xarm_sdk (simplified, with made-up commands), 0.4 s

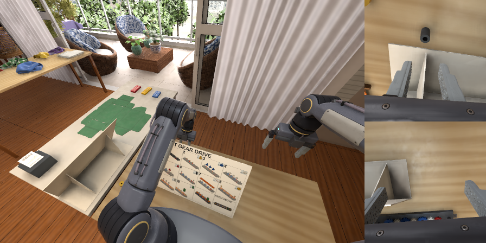R 482 -239 1121, 0 0 -100, 0 -100 0, 110. L 508 185 881, -38 -2 -92, 6 -100 0, 38. Base. Camera 50 28 1597, 66 25 -71, 35 -94 0
right.set_servo_cartesian([482.0, -239.0, 1121.2, -180.0, 0.1, 0.0])
right.set_gripper_position(850)
left.set_servo_cartesian([508.2, 184.8, 880.6, -179.9, 22.5, 3.4])
left.set_gripper_position(292)
base.move(0.0, 0.0, 0.0)

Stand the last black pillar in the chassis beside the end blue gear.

right.set_servo_cartesian([481.9, -239.2, 1121.2, -179.9, 0.1, 0.0])
left.set_servo_cartesian([509.0, 187.8, 840.8, -180.0, 23.9, 3.4])
base.move(0.2, 0.2, 0.0)
